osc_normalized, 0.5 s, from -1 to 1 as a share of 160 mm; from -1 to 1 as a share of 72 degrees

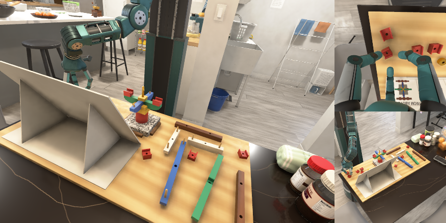R 342 -257 75, 0 1 -100, 53 85 1, 44, tips 0 -30 153, 26 15 153, -26 15 152. Base. Camera 888 321 444, -82 -21 -54, -32 94 12

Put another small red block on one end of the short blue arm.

[-0.004, -0.036, -0.023, -0.001, 0.002, -0.013, 0.41, 0.000, 0.000, 0.000, 0.000, 0.000, 0.000, 0.000, 0.000, 0.000, 0.000, 0.000, 0.000]
